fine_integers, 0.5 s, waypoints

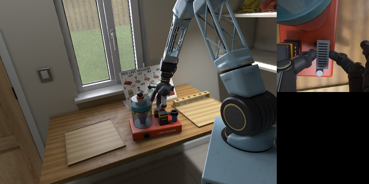R 516 -327 121, 20 14 -97, 58 -81 1, 24, tips 0 -25 176, 30 95 177, 0 22 178, -30 93 176. Base. Camera 119 649 699, 44 -80 -40, -89 -44 -10
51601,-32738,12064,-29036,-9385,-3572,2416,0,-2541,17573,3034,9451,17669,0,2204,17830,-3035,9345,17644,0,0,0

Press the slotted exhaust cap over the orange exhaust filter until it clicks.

51624,-32753,11094,-29037,-9402,-3581,840,0,-1188,17072,3034,9496,17624,0,104,17030,-3034,9545,17644,4,-2,3
